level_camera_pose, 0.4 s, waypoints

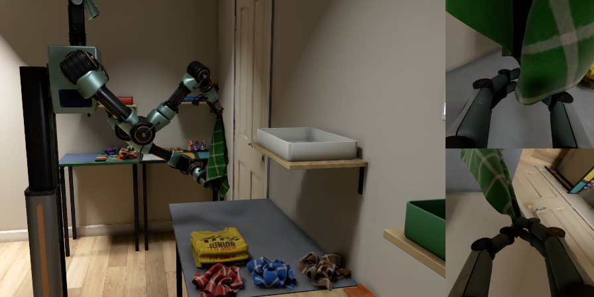R -18 145 1708, 32 69 65, -57 -41 71, 0, tips 0 -6 146, 12 3 147, -12 6 147. L -17 497 1733, 72 35 -61, -65 0 -76, 1, tips 0 11 145, 12 -4 147, -12 -9 146. Base. Camera 1413, 0 18 98, 100 -1 0
R495536677532569565443459571000t500500500i500500500m500500500 L496624683572535439435500424001t500500500i500500500m500500500 B500500500

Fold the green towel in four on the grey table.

Rt500514493i500490495m500490496 L496624683571535439435500424001t500492500i500504500m500507500
